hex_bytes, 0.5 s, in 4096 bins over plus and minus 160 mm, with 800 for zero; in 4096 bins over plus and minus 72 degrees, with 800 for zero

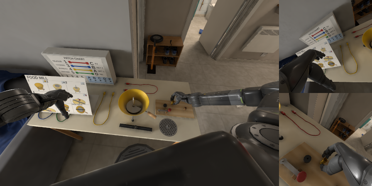R 270 692 413, -22 97 -2, -10 0 100, 24, tips 15 27 125, 24 64 126, 6 67 126, -10 40 66, -21 39 60. L -350 438 238, 0 100 0, 27 0 -96, 96, tips 15 12 123, 21 -106 124, 4 -106 125, -13 -107 122, -28 -104 102. Base. Head -16 54. Camera 1467, 0 81 58, 100 0 0

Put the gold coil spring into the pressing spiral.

7DA7FD8C380180F7FEFFF80285A7FF8027848008007957FC800800800800800800800800800800800800000800800800800800800800800800800800800800800800800800800800800
